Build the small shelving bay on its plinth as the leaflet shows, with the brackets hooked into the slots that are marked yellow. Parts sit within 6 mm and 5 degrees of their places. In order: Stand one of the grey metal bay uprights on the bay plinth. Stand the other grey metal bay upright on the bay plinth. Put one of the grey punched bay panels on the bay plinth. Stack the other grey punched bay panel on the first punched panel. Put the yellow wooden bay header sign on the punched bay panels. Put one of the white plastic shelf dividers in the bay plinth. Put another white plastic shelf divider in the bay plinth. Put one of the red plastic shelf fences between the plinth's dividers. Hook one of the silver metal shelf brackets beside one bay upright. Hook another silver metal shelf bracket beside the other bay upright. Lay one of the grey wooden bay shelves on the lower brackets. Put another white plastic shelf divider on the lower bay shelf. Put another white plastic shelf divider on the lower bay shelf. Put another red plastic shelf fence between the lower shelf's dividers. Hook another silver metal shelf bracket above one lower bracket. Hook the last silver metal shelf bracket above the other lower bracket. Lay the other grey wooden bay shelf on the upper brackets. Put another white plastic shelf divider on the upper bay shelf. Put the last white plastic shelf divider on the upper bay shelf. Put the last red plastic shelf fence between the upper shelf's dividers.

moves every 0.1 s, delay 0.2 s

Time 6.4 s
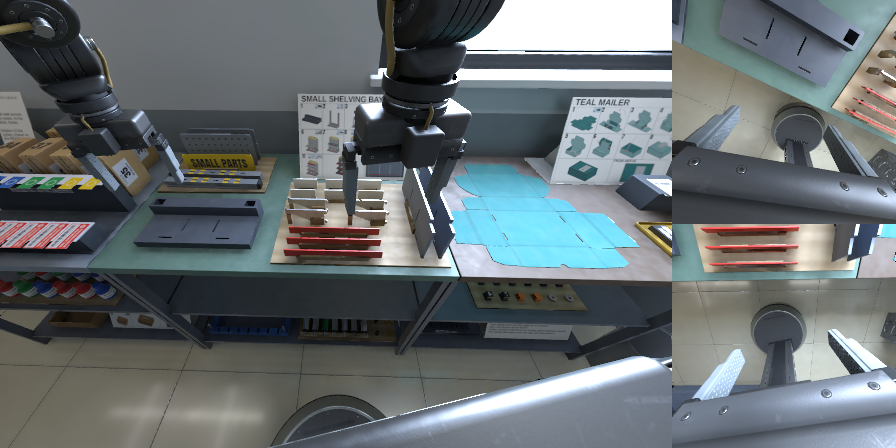C547 R519556312500600500598500519110e579468285 L406571344500600500598500519110e390494283 E489547

hold
R500499500 L500498500
R500495500e500495500 L500495500e500495500
R500489500e500489500 L500489500e500489500
R500483499e500482501 L500483499e499483500
R500479499e500479500 L500479499e500479500
R500474499e500477498 L501474500e501476500
R500471500e501476497 L501471500e503474499
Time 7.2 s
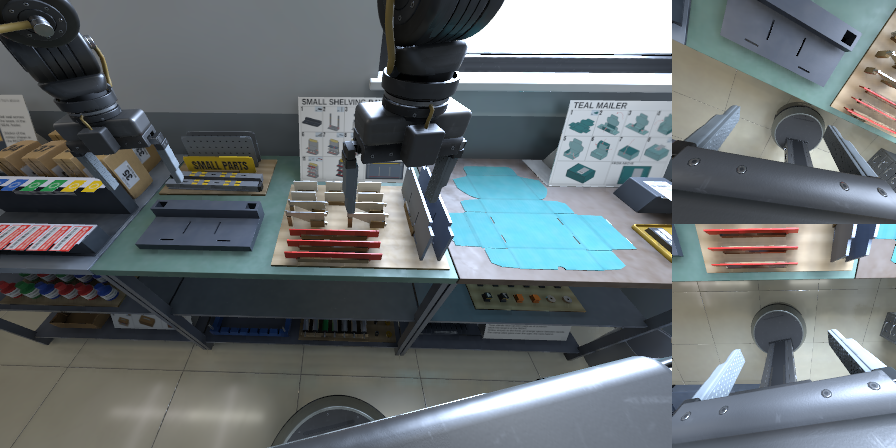C547 R519556312500600500598500519110e579466285 L406571344500600500598500518110e390493283 E489547

R500473500e501476498 L500473500e502475499
R501477500e500477500 L500477500e500477500
R500478500e500477500 L500478500e499478500
R500477501e500477500 L500477500e500477500
R500478500e500477500 L500478500e500477500
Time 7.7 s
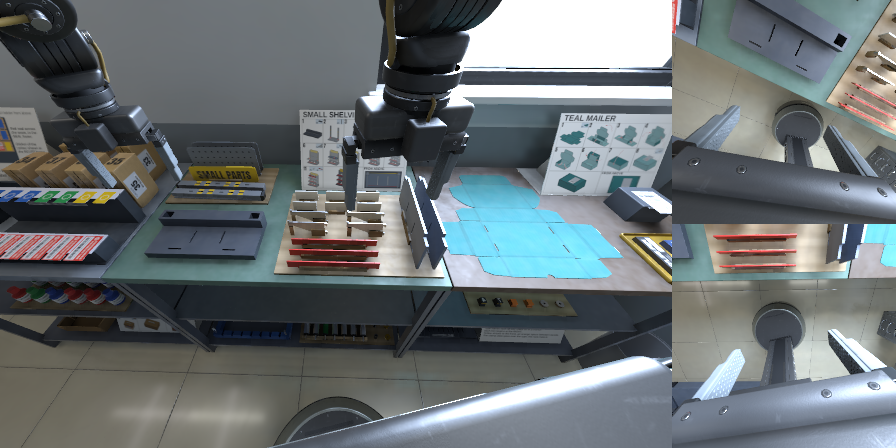C547 R519554312500600500598500519110e579466284 L406569344500600500598500518110e391493283 E489547

R500477500e500477500 L500477500e500477500
R500476499e500477500 L500476500e500477500
R500477500e500477500 L500477500e500477500
R500477500e500477500 L500477500e500477500
R500477500e500477500 L500477500e500477500
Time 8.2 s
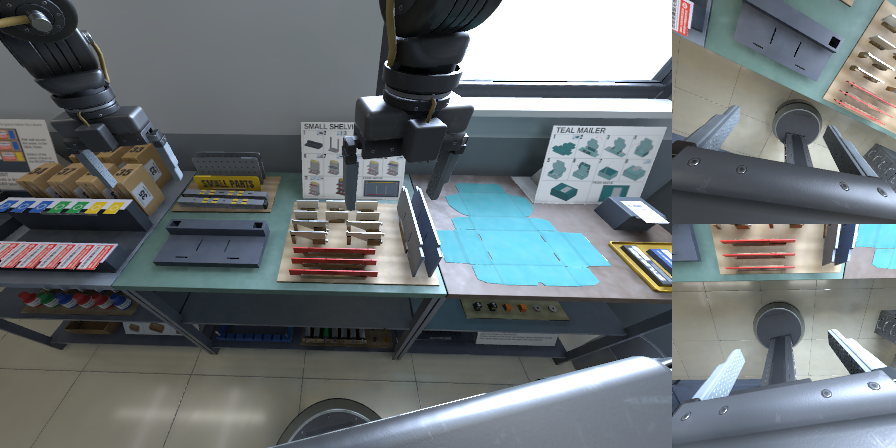C547 R519554312500600500598500519110e579466284 L406569344500600500598500518110e391492283 E489547

R500476500e500477500 L500476500e500477500
R500477500e500477500 L500476500e500477500
R500478500e500477500 L500477499e499478500
R500478500e500478500 L500478500e500478500
R500479500e500478501 L500479500e499478500
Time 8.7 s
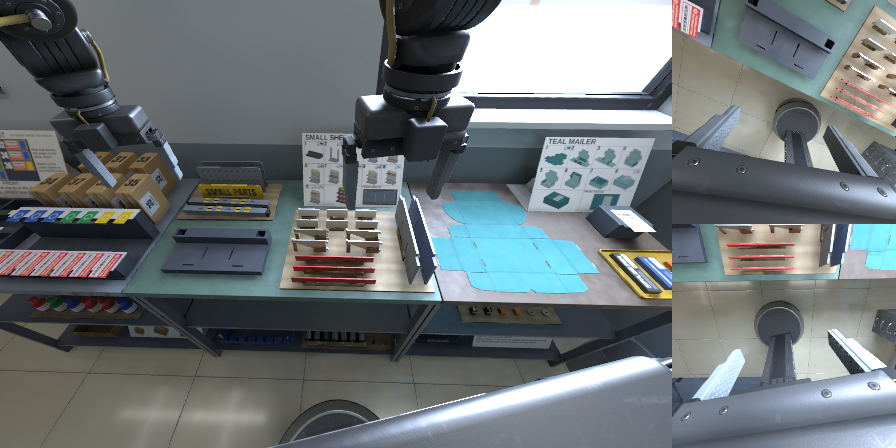C547 R519554312500600500598500519110e579467284 L406569344500600500598500518110e391494283 E489547

R500478500e500478500 L500478500e500477500
R500478500e500477500 L500478500e500478500
R500478499e500478500 L500479500e499478500
R500482499e500479503 L500482499e498480501
R500488500e500483504 L500487499e497484501
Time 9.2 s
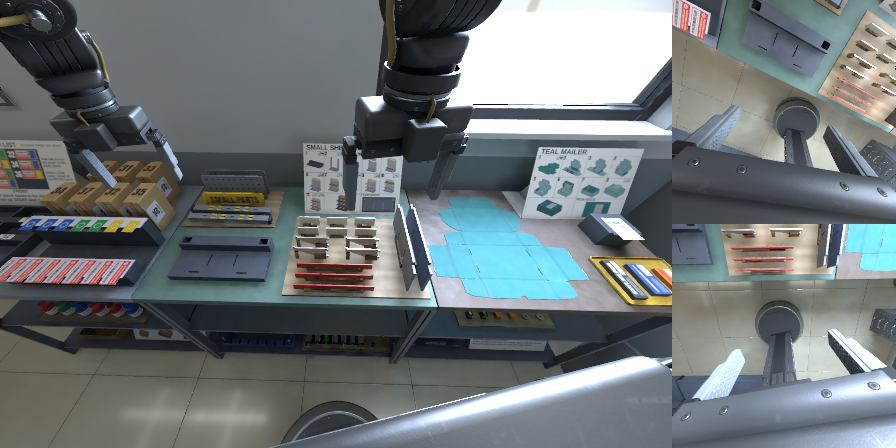C547 R519554313500600500598500519110e579466284 L406569344500600500598500518110e391493283 E489547

R500494500
hold
hold
hold
hold
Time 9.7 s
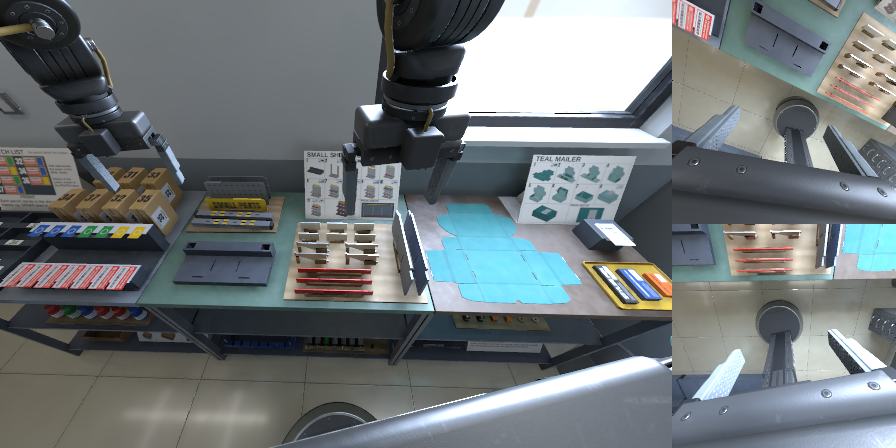C547 R519556312500600500598500519110e579468285 L406571344500600500598500518110e390495283 E489547

hold
B500500504
B500500513
B500500526
B500500538
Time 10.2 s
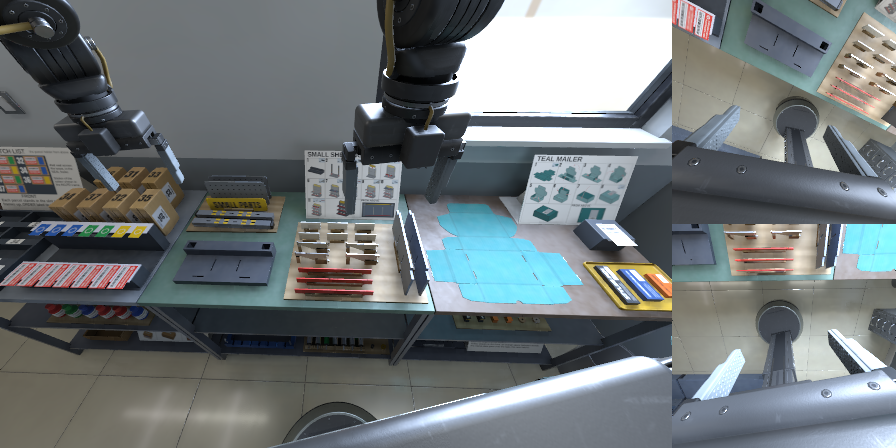C547 R519556312500600500598500519110e578468285 L406571344500600500598500518110e389494283 E489547

L497500499 B500500549
R497499499 B500500559
L498499498 B500500567
L499499498 B500500573
B500500577
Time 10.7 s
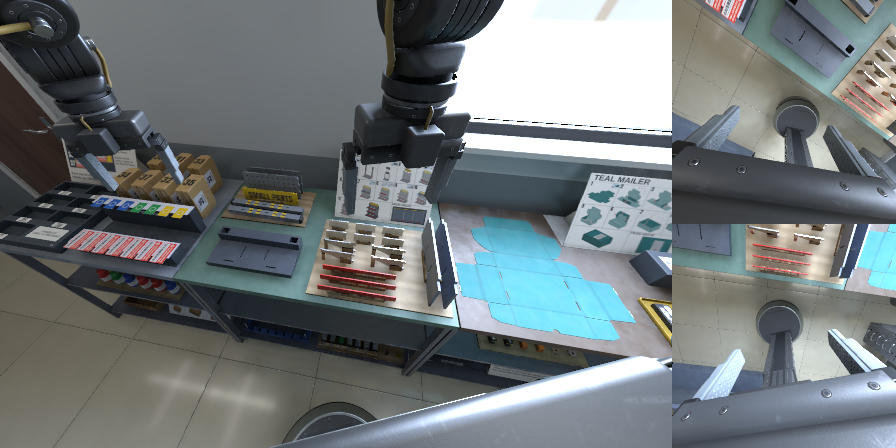C547 R519556312500600500598500519110e578468285 L406571344500600500598500518110e390494283 E489547

B500500579
B500500580
R500500500 B500500579
B500500575
B500500570
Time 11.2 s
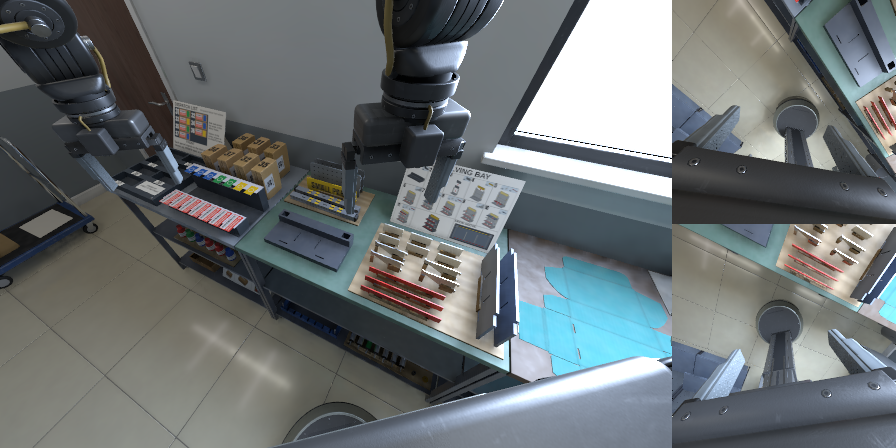C547 R519556312500600500598500519110e578468285 L406571343500600500598500518110e390494282 E489547

B500500563
B500500554
B500500543
L502500501 B500500532
R502500500 B500500519
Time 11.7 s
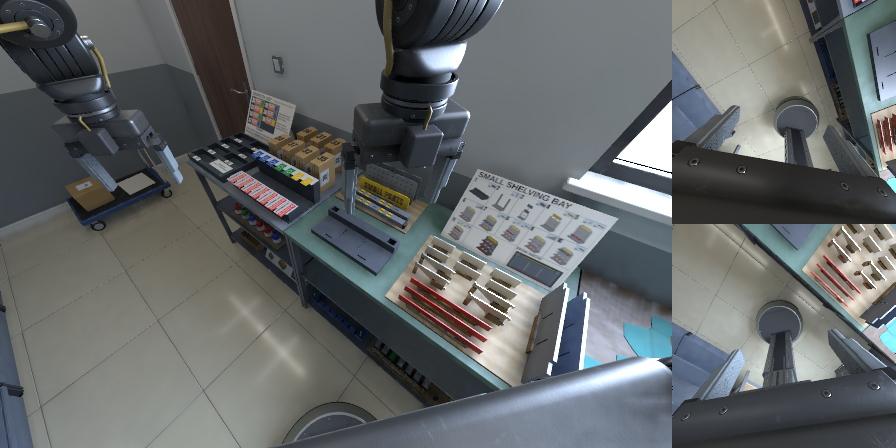C547 R519556313500600500598500519110e579468285 L406571343500600500598500518110e390494283 E489547

B501500508
R503500500 L503499501 B507500502
B517500501
B529500501
B540500502
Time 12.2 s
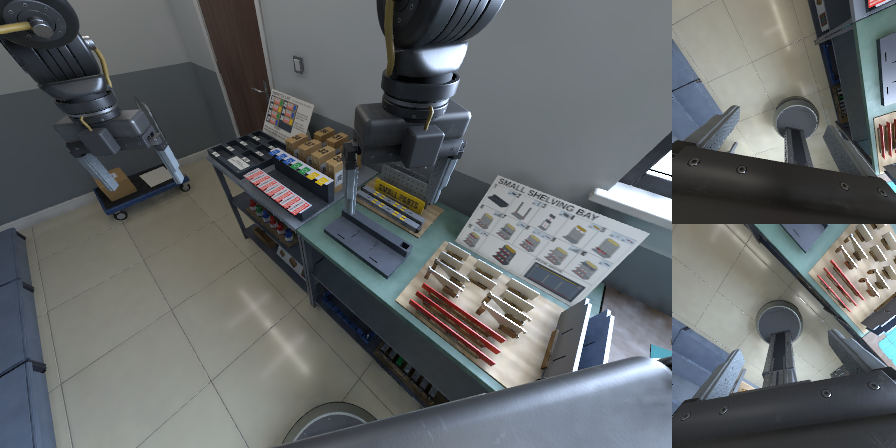C547 R519556313500600501598500519110e578468287 L406570344500600500598500518110e389495285 E489547

B549500504
B558500505
B563500505
B566500505
B566500506
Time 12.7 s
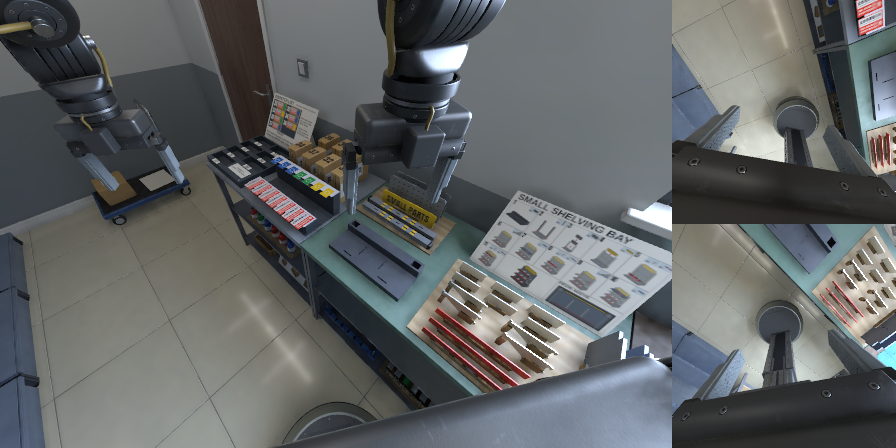C547 R519556312500600500598500519110e579468285 L406571344500600500598500518110e390494283 E489547

B565501506
B561501506
B555500503
B547500502
B539500503
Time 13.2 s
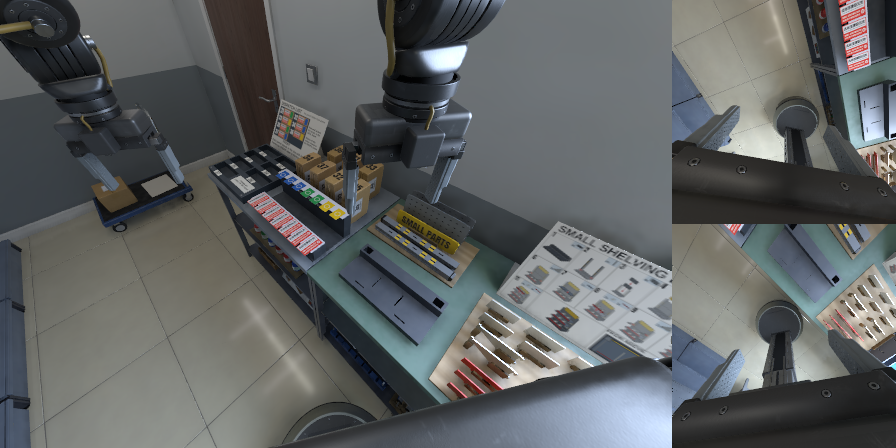C547 R519556312500600500598500519110e580467282 L406571344500600500598500518110e391494279 E489547

B528500503
B515500501
B505500499
B500500493
B499500485
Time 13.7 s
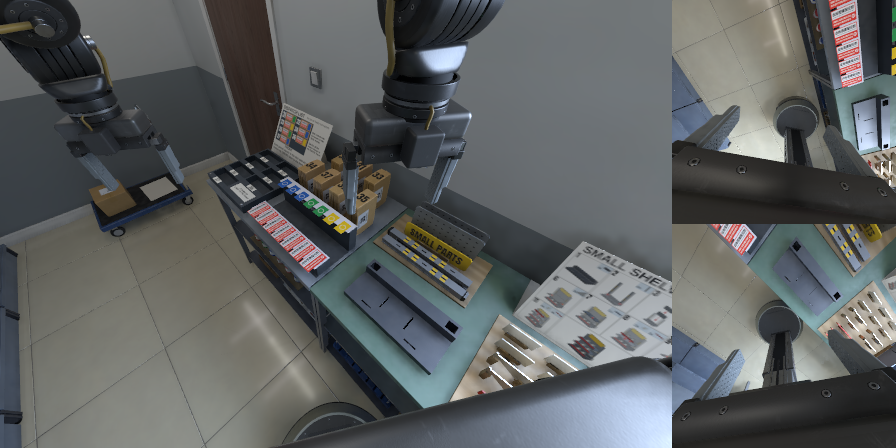C547 R519556312500600500598500519110e579467284 L406571343500600499598500518110e390494282 E489547

B499500476
L502501503 B500500468
B500500461
B500500453
B500500447
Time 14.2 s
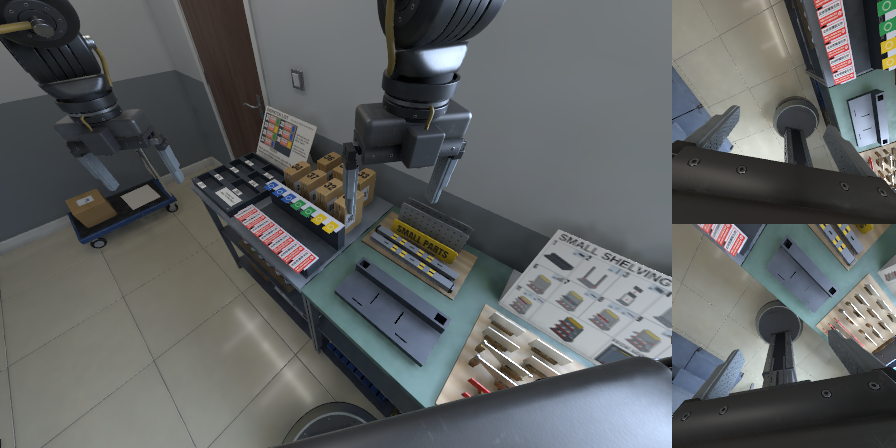C547 R519556312500600500598500519110e579468285 L406571344500600500598500518110e390495283 E489547

R502499497 L502498498 B500500440
B500500435
B499500429
B499500424
B500500420
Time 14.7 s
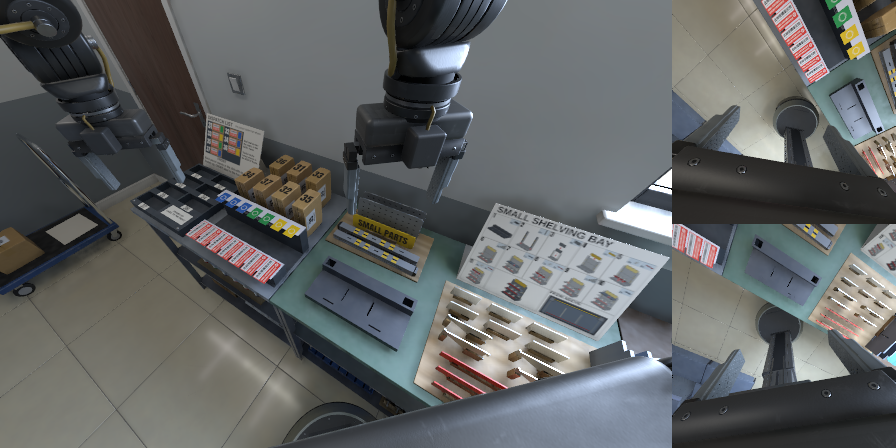C547 R519556312500600500598500519110e579468285 L407571344500600500598500518110e390494283 E489547

B500500419
B500500416
B500500415
L501500500 B500500414
B500500414
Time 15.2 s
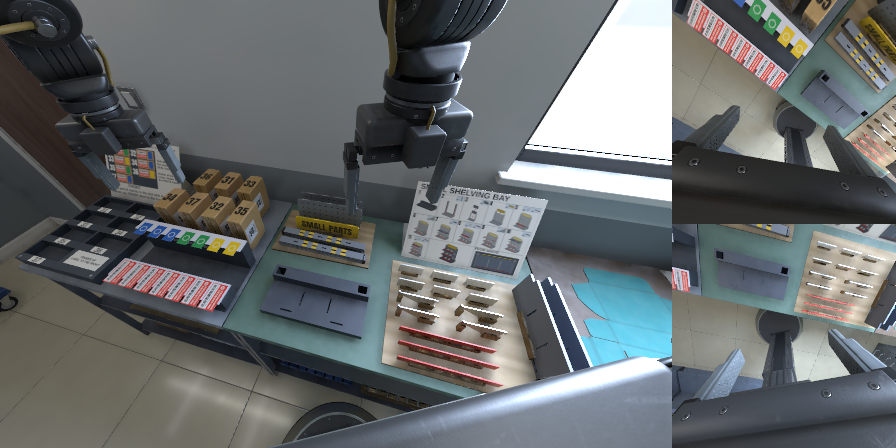C547 R519556312500600500598500519110e577468287 L407571344500600500598500518110e388494280 E489547

B500500416
L500499499 B499500417
B499500420
B500500424
B500500429
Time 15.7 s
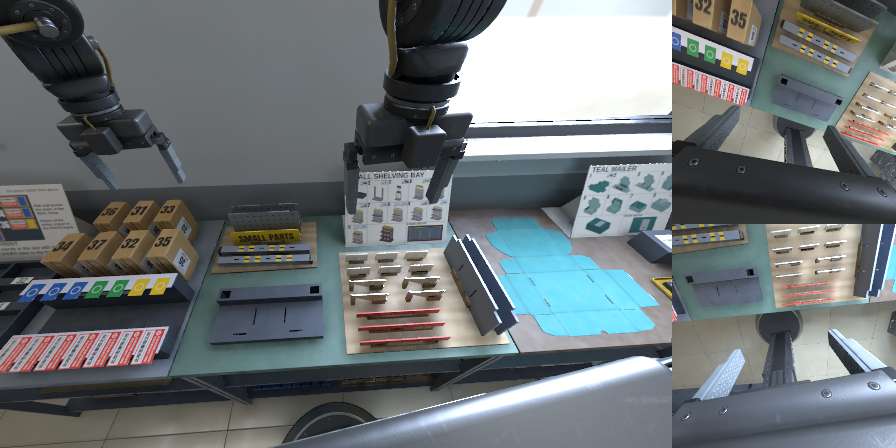C547 R519556312500600500598500519110e579468285 L407571344500600500598500518110e390494283 E489547

B500500434
B500500439
L499500499 B500500445
L499500499 B500500452
B500500459
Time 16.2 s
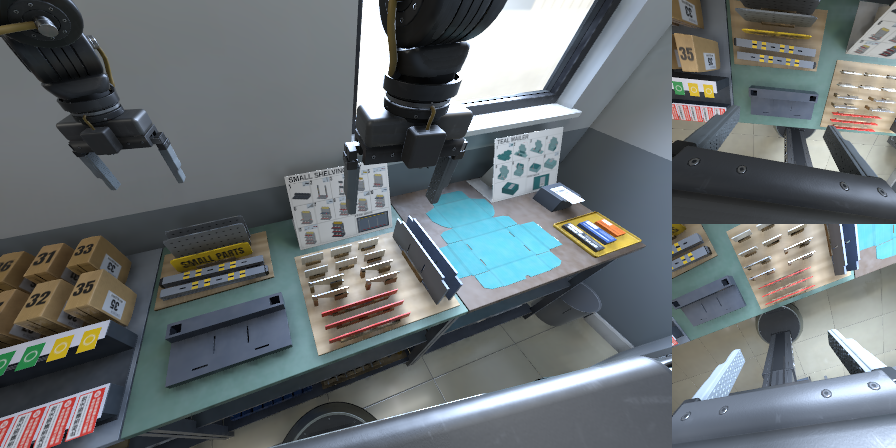C547 R519556312500600500598500519110e579468285 L407571344500600500598500518110e390494283 E489547

L499500499 B500500468
B500500475
R498500500 L498500499 B500500484
L498500499 B500500492
R498500500
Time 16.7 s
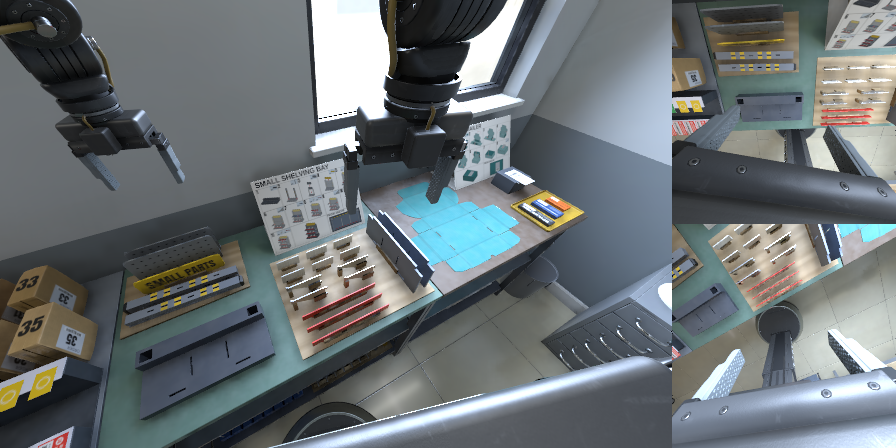C547 R519556312500600500598500519110e579468285 L406571344500600500598500518110e390495283 E489547

hold
hold
hold
hold
E504503
E520514
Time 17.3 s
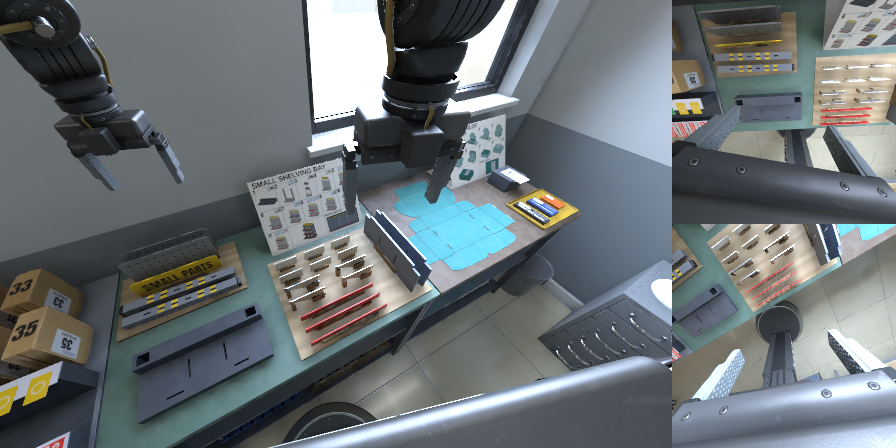C547 R519556312500600500598500519110e579468285 L406571344500600500598500518110e390495283 E489547

E540530
E552539
E544533
hold
hold
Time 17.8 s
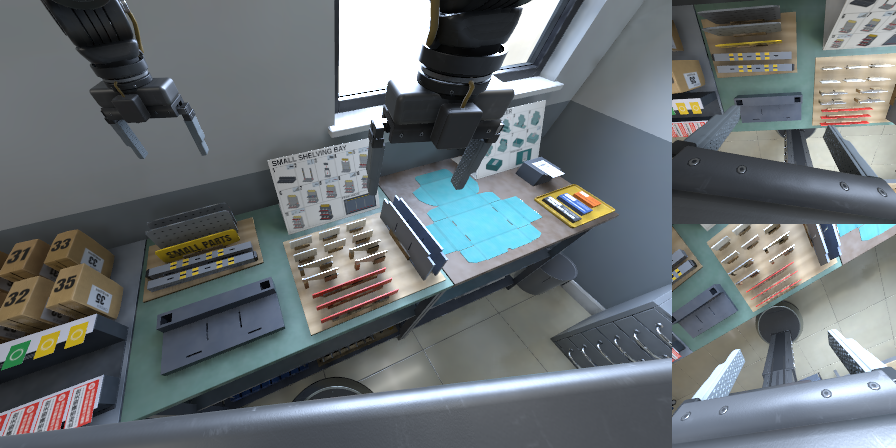C554 R533554309500600500600500501110e587465272 L428568360500600500600500501110e401492303 E499554

hold
hold
hold
hold
L492508507497505502460
L484517515494510505460
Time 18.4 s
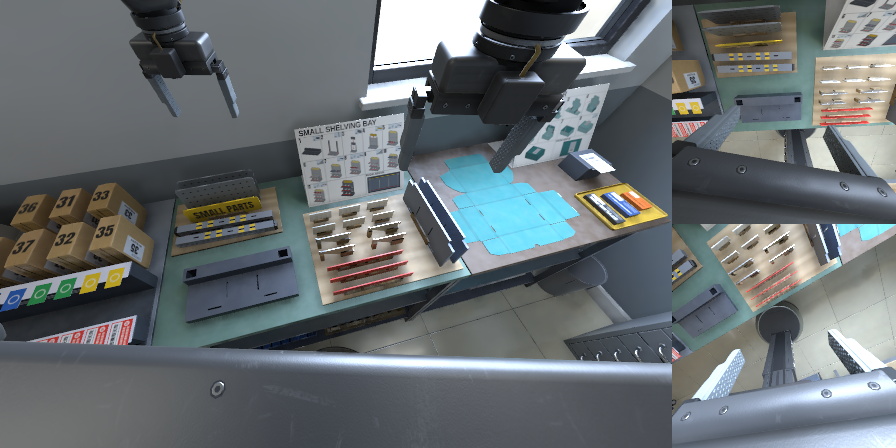C556 R536553308500600500600500497110e589465269 L433568363500600500600500497110e404491308 E502556

L476529520491514506460
L473536521491516506500
L470543517491517505460
L468547513492518504464
L468549508492518503500
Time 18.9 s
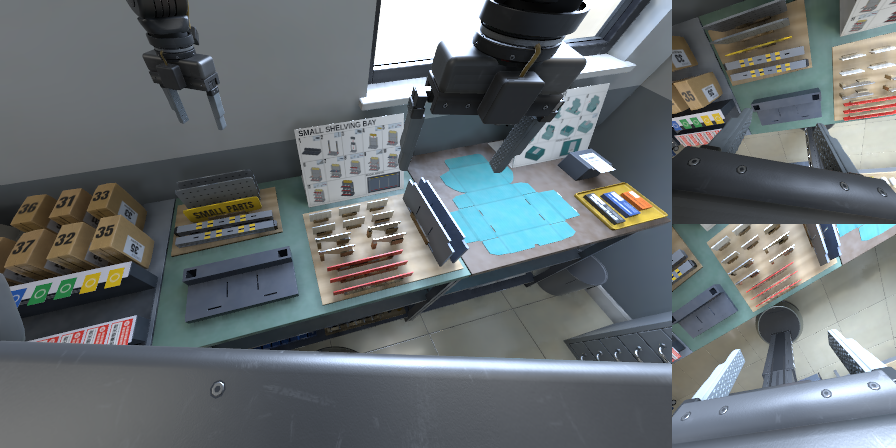C556 R536553308500600500600500497110e588464269 L422582371491599487596506474066e415501318 E502556

L470550504493518502500
L472552502494518500500
L473553502496518499500
L474554500497519498500
L475553499498519497500
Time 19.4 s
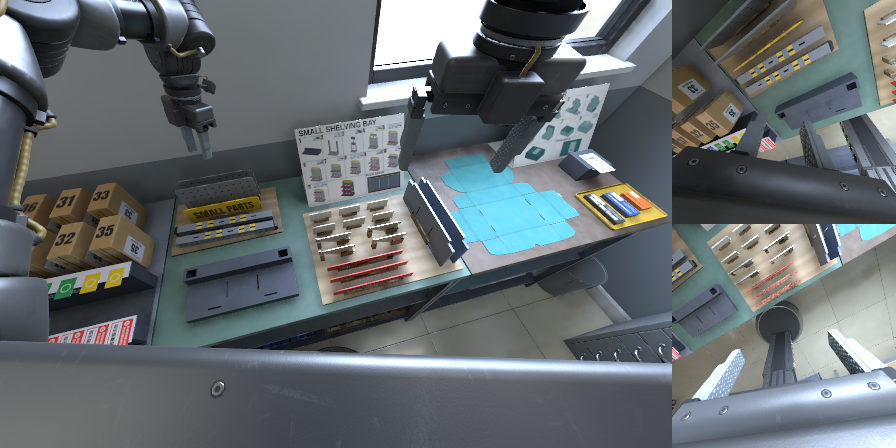C556 R536553308500600500600500497110e589465269 L408607374484597480584502445044e415520327 E502556

L477553498498519495500e477539503
L478553499500518494500e474544501
L479554499501518494500e473544498
L481554500503519494500e472543494
Re500501500 L483553501504519493500e474543492
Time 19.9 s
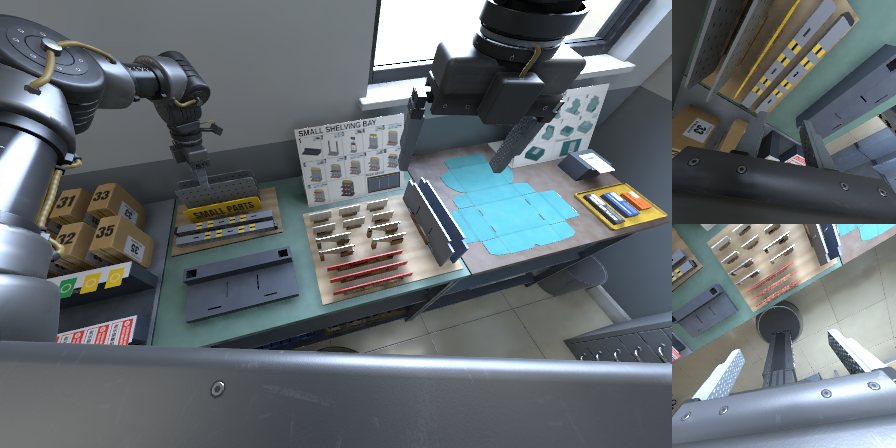C556 R536553308500600500600500497110e589465269 L396634374486597483562495422044e404540328 E502556

L485553502505518492500e476544489
L488552503506518492500e480541490
L491551504507517492500e484538489
L494549504507516493500
L497543503507513494500
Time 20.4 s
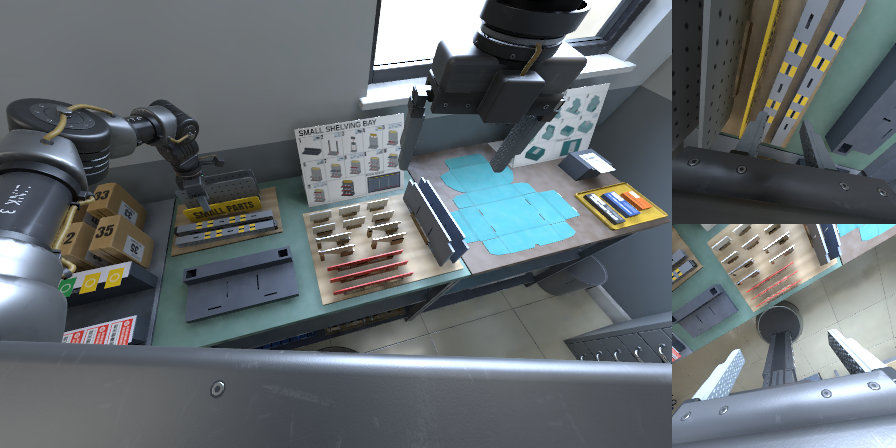C556 R536553309500600500600500497110e589465269 L389662375496600495532496405044e394561324 E502556

L500527503505508496500
hold
hold
hold
hold
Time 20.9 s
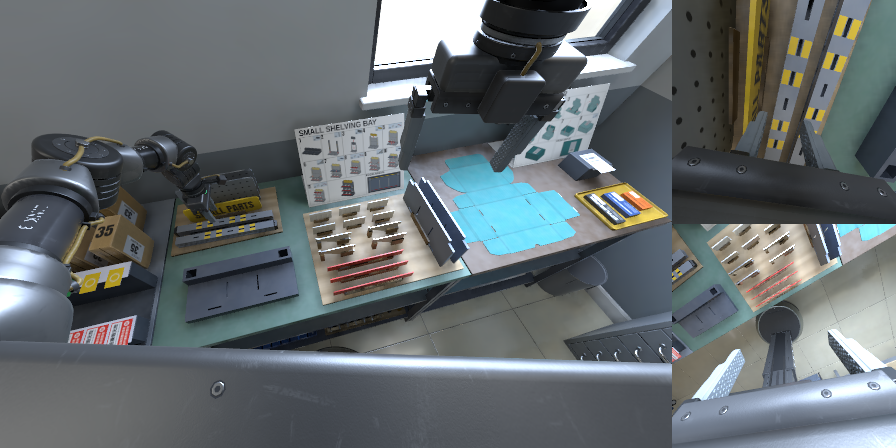C556 R536553308500600500600500497110e589465269 L389671375500600500522500402044e393568322 E502556

hold
hold
hold
L500511499
L500521499
L500529499
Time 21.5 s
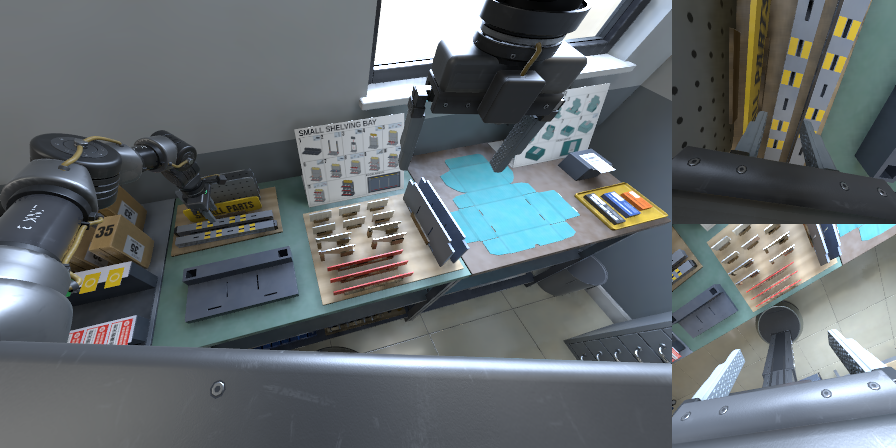C556 R536553308500600500600500497110e589465269 L389672376500600500522500403044e393569322 E502556

L500529501
L500526501
L500519500
L500510500
hold
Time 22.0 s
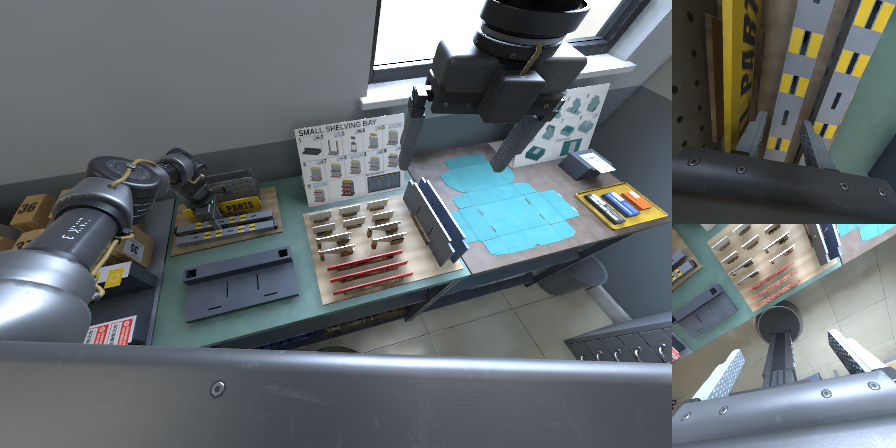C556 R536553308500600500600500497110e589465269 L388685375500600500522500403044e403582322 E502556

hold
L500500500500500500473
hold
hold
hold
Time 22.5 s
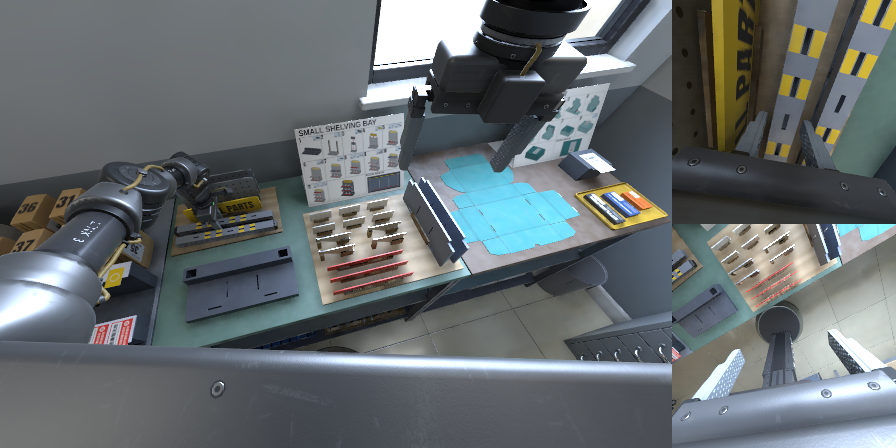C556 R536553308500600500600500497110e589465269 L388686375500600500522500403034e404583322 E502556

hold
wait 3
L500487500
L500473500501500500500
L500462502503499499500
L502461500504499497500
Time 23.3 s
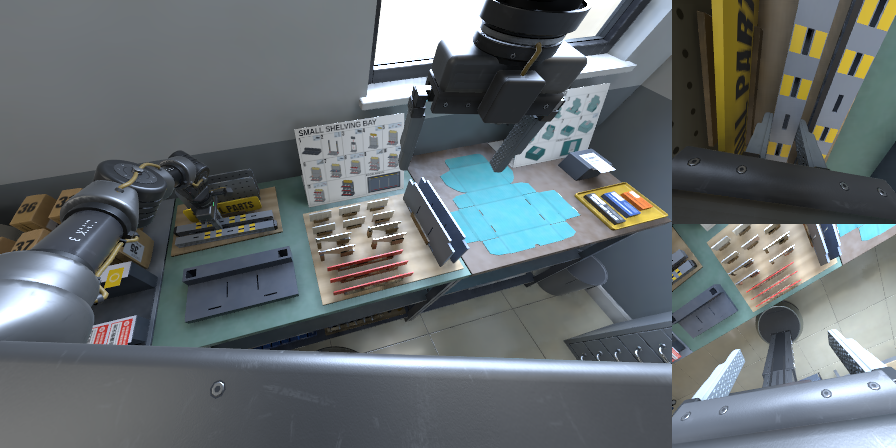C556 R536553308500600500600500497110e589464268 L388682375499600500522500403030e399578322 E502556

L504466500509498494500e453468483
L507470500514496491500e445474472
L512475499517495489500e445483464
L516476498518495488500e450491460
L519477497518495487500e458496462
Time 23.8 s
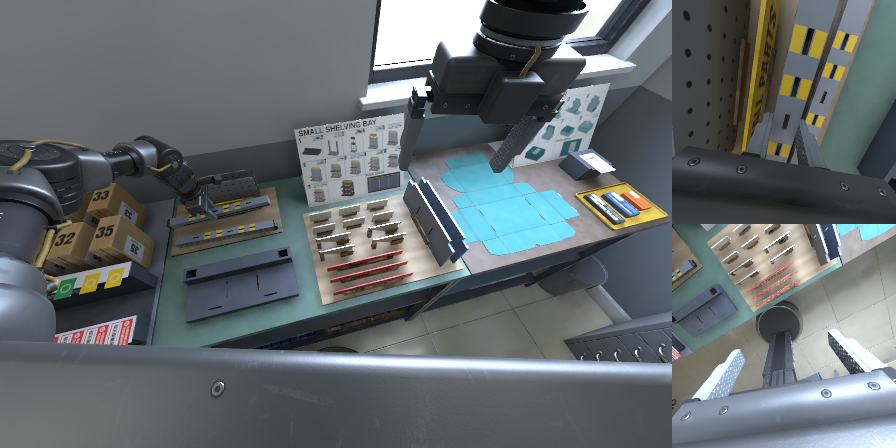C556 R536553308500600500600500497110e589464269 L392666375511597521529517406030e376565312 E502556

L521478495517494487500
L523480494516494487500
L525480493516493487500
L526481492516493487500
L526483491516493486500
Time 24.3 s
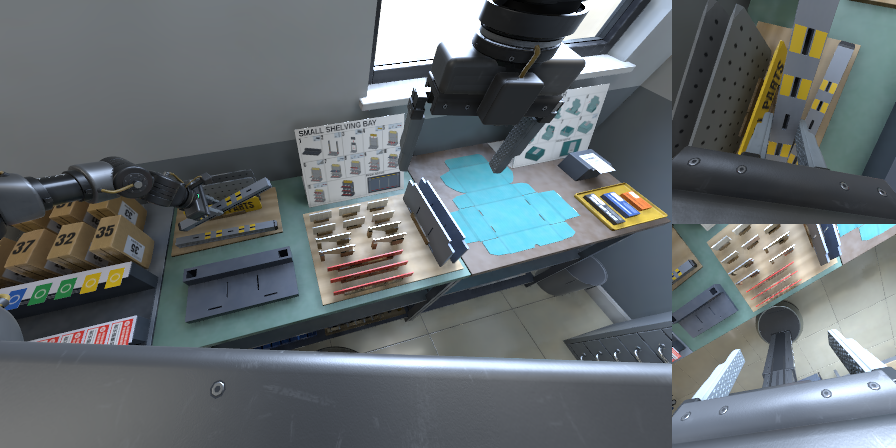C556 R536553308500600500600500497110e589465269 L403656373526584548544534417030e359565294 E502556

L526484490515493486500
L527484489515492486500
L528484488514492486500
L528484488514491486500
L528484487513490486500e500517491
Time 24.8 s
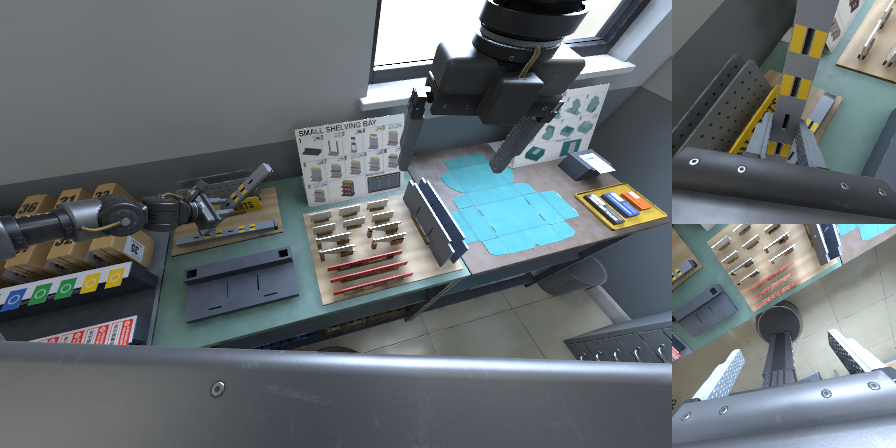C556 R536553308500600500600500497110e589465269 L414650369534564569561540432030e353571283 E502556

L527485486513490486500
L528484486512490486500
L528484486512489486500
L528483485512488486500
L528484484511487486500
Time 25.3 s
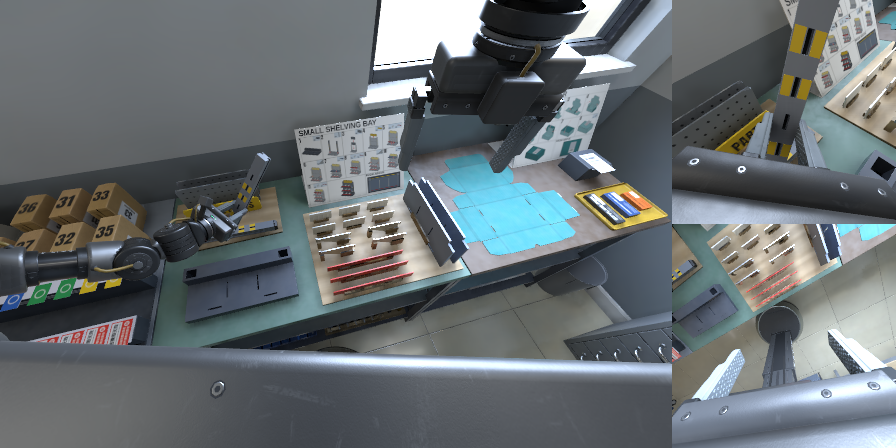C556 R536553308500600500600500497110e589465269 L428642362533540586580536453030e355582279 E502556

L528484483511486487500
L527484483510485487500
L526484482510485488500e545563490
L526484482510484488500e553567480
L526484480509483489500e562570469
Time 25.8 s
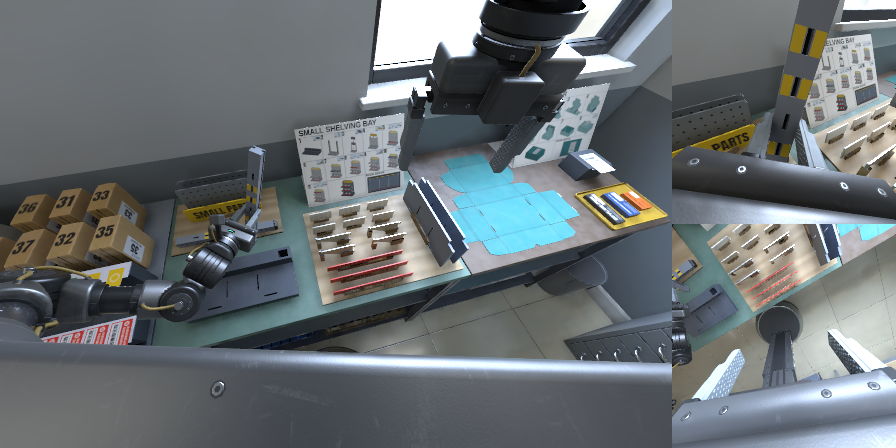C556 R536553308500600500600500497110e589465269 L440635354518519597595522478030e370607278 E502556

L525484480509483489500e570568457
L524485478508482490500e579562447
L521487478508481491500e583550445
L517496480507481493500e578535451
L513505485507483495500e566522462
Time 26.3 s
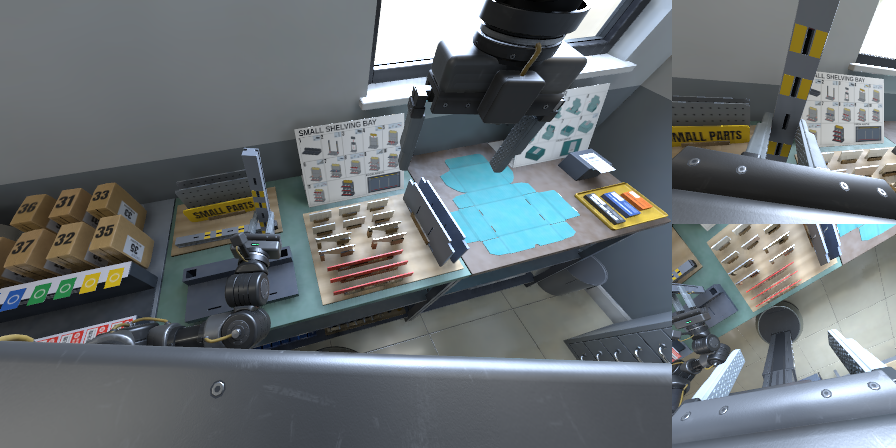C556 R536553308500600500600500497110e589465269 L452628344491505599599506509030e403638257 E502556

L508506491504489497500e540511478
hold
hold
hold
hold
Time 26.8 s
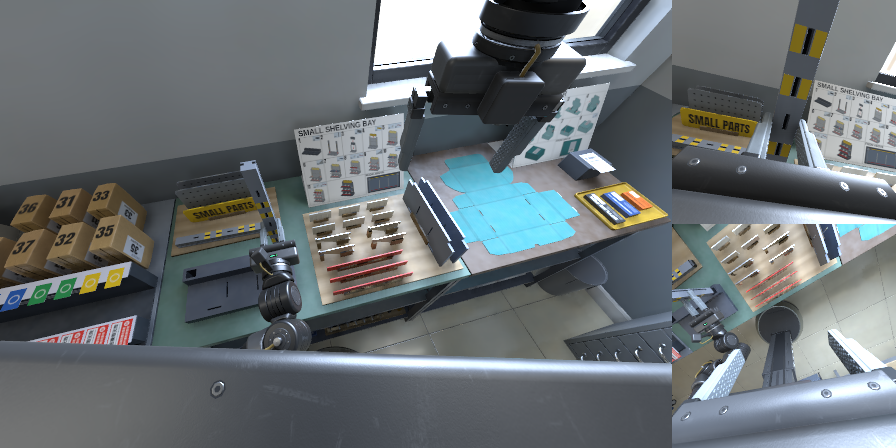C556 R536553308500600500600500497110e589465269 L455630340475501597597500525030e421643247 E502556

L501499499501500500500
hold
hold
L499506500e501501492
L499514499501500500500e502501485
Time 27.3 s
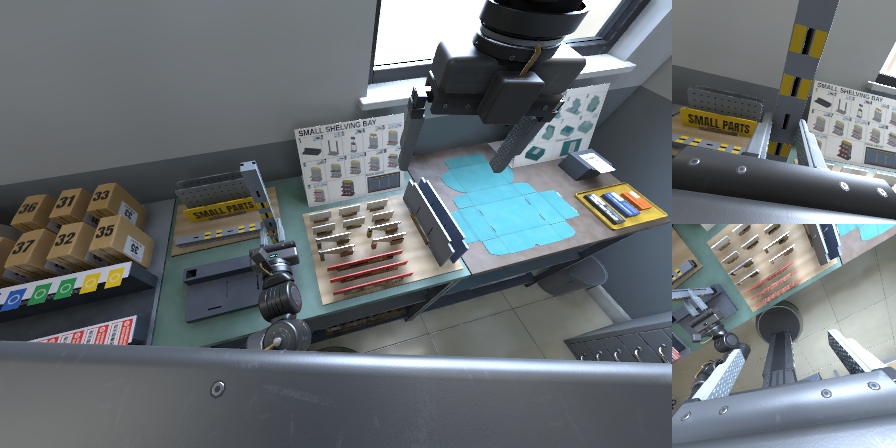C556 R536553308500600500600500497110e589465269 L455630340475500597597500525030e421643247 E502556

L499516499e503501483
L500513499e503501487
L500511499e503501489
L500510499e503501491
L500506499
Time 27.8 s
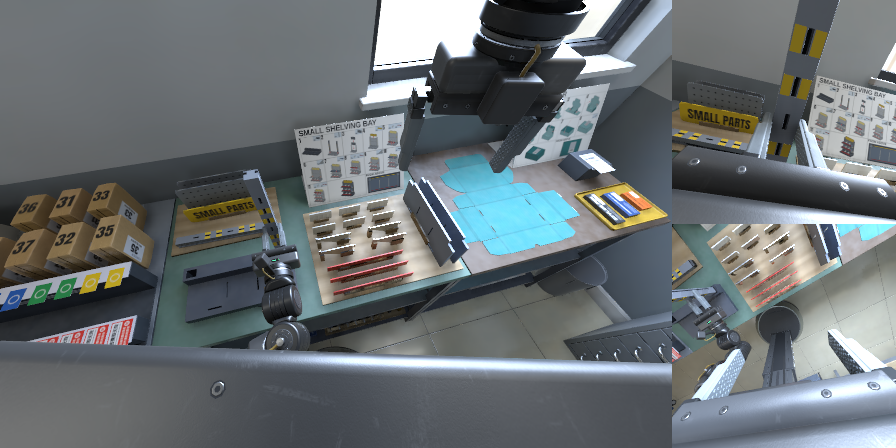C556 R536553308500600500600500497110e589465269 L455637340475500597597500525030e423644240 E502556

L500502500
hold
hold
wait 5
L501507500e504500493
L501516499e508500486
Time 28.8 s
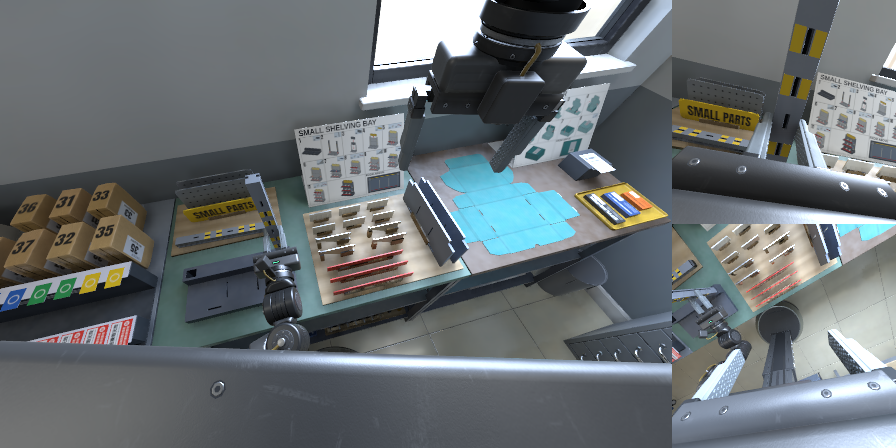C556 R536553308500600500600500497110e589465269 L455638340475500597597500525030e423644239 E502556

L501522499e510500482
L500520499e510500485
L501516500e508500490
L501511500
L501506500
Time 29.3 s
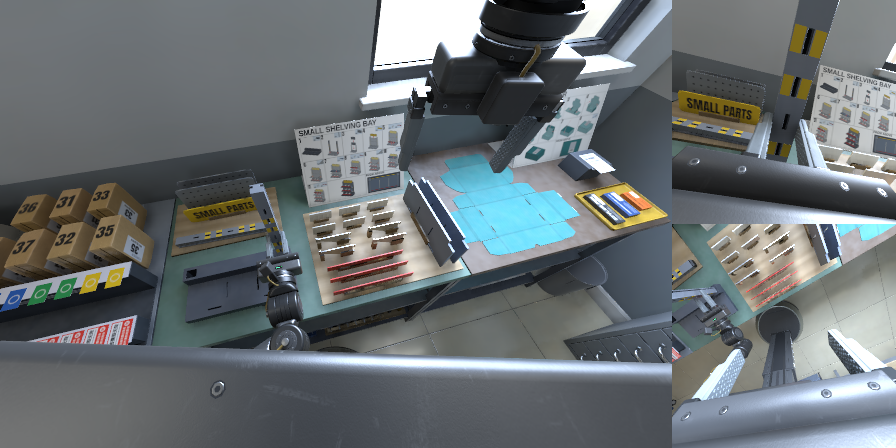C556 R536553308500600500600500497110e589465269 L455648340475499597597500525030e427644233 E502556

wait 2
L500501500
hold
L500502500499500499520
hold
L500502499500500500500
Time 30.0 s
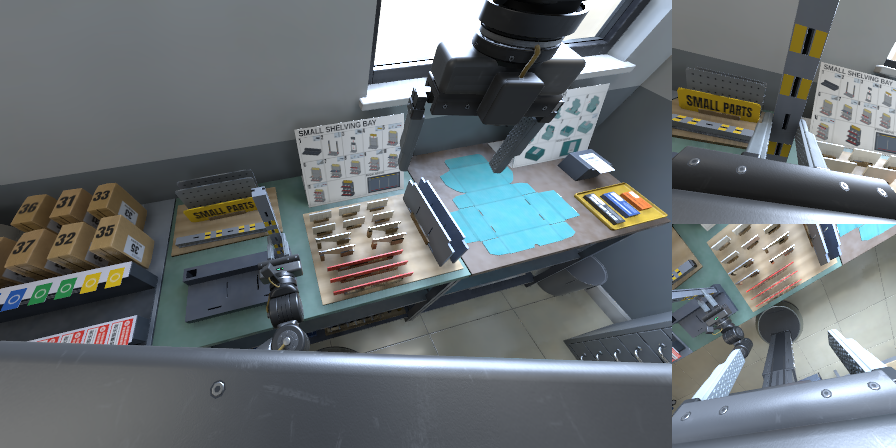C556 R536553308500600500600500497110e589465269 L455649340475499597597500525030e428644232 E502556

L500500499
hold
hold
hold
L503500487
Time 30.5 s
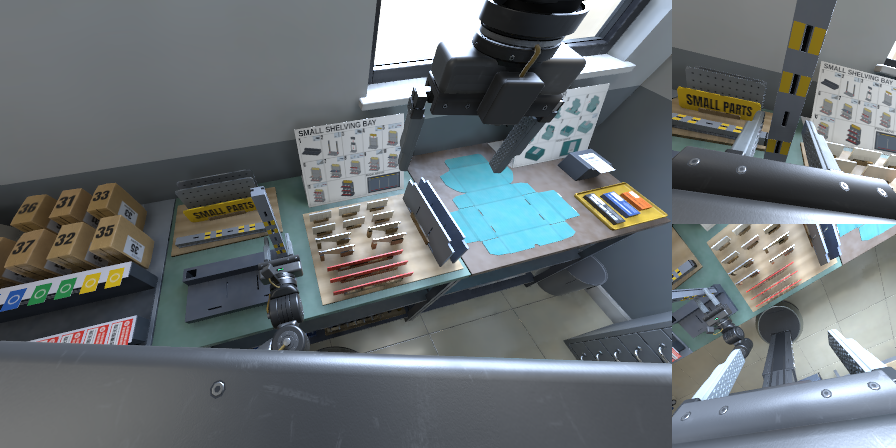C556 R536553309500600500600500497110e589465269 L455649340475499597597500525050e428644232 E502556

L506500474500500499494
L504499466499499495500
L498497469499498490500
L487498479498497484500
L478500491497496481500
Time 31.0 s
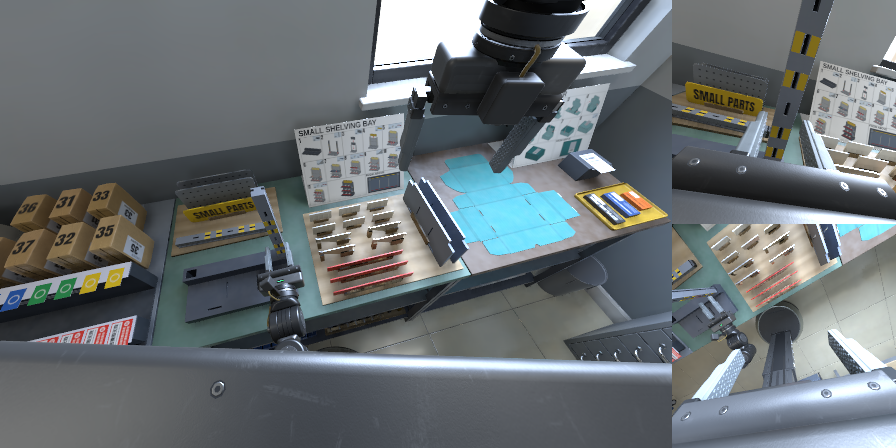C556 R536553309500600500600500497110e589465269 L456649328473503596596492527044e428643223 E502556

L473502501496495480500e487499497
L472503505495495481500
L473505507494496481500
L474506508493496481500
L475507509492495481500
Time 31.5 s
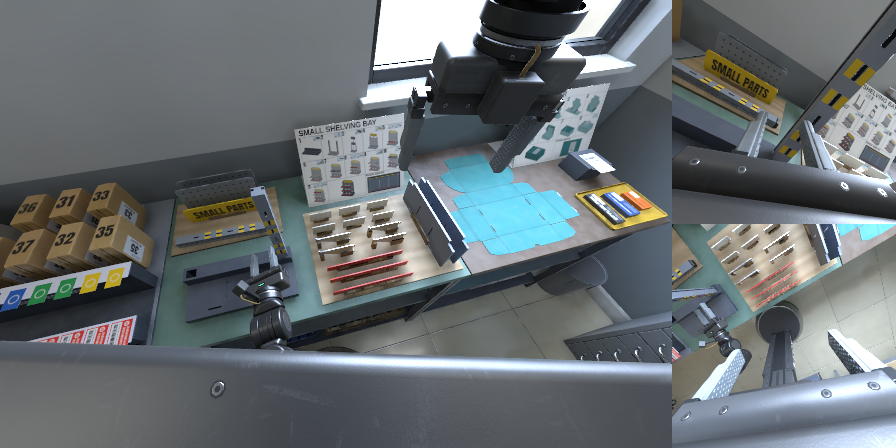C556 R536553308500600500600500497110e589465269 L444650328470519594587466535044e422642220 E502556

L475507511492495482500
L476508512491495483500
L477509513490495483500
L478509513489495483500
L478509513488495483500e484499525
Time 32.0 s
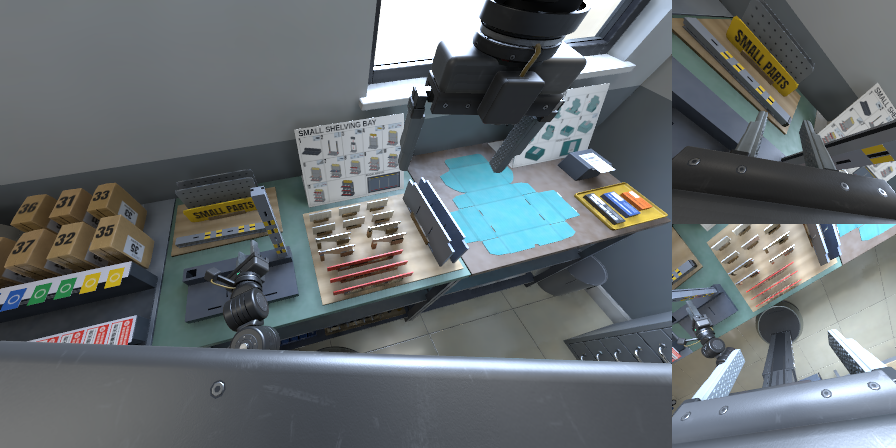C556 R536553308500600500600500497110e589465269 L431654334472543586568446549044e416642226 E502556

L479508514487494484500e484499529
L480508514487494485500e484498530
L481509515487494486500e486497529
L481509516486493486500e485496527
L482508516486492486500
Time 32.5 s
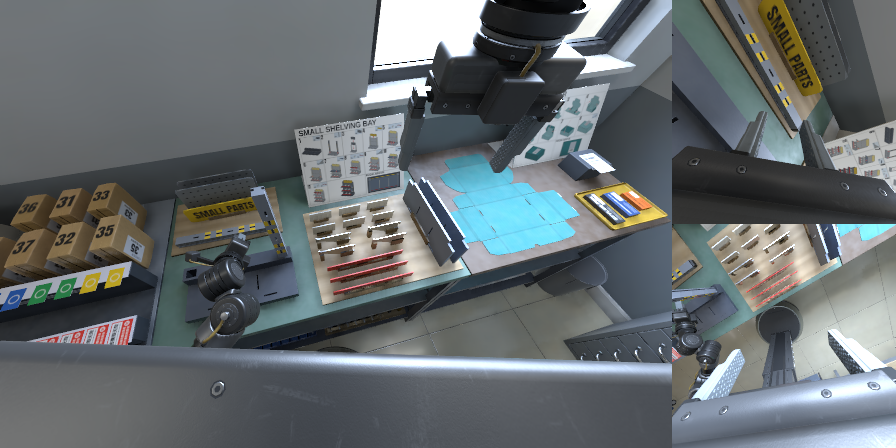C556 R536553308500600500600500497110e589465269 L421658341479566572548443567044e409641239 E502556

L482507516485492487500
L483507515485492488500
L485506516485491489500
L486505518485490490500
L485505519485490490500
